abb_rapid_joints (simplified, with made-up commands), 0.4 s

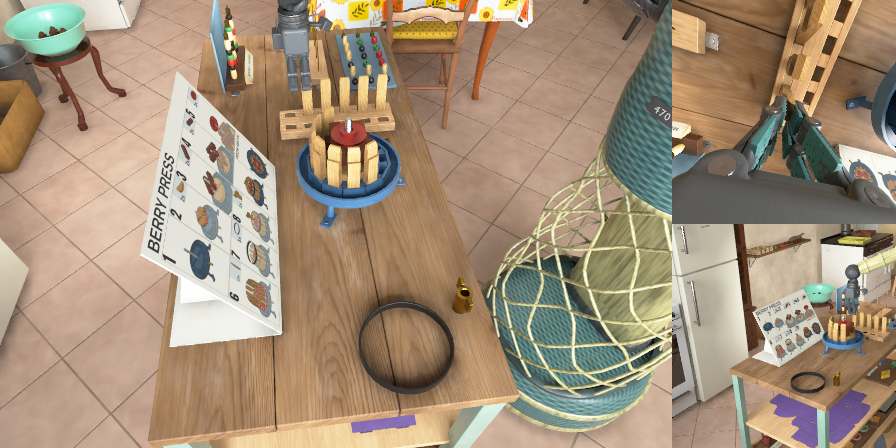R joints 129 65 36 101 -77 -71 -141, 697 -508 117, -1 0 -100, 21 98 0, 8. Torso joints 646. Base. Camera 908 414 726, -19 -61 -77, -95 32 -1
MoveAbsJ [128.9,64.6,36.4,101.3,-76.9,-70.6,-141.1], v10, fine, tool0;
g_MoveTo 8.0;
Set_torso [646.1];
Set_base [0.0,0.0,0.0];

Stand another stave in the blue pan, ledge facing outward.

MoveAbsJ [130.8,64.6,36.2,101.8,-76.7,-72.0,-140.3], v20, fine, tool0;
g_MoveTo 0.0;
Set_base [-0.1,0.0,0.0];
